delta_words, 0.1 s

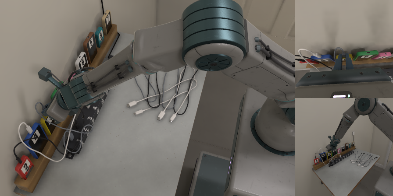R -293 737 489, -66 72 21, 30 0 95, 10. Base. Camera 891, 0 81 58, 100 1 0

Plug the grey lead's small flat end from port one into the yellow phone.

R right 1 down 4 tipaway 0 close 10 B500500500
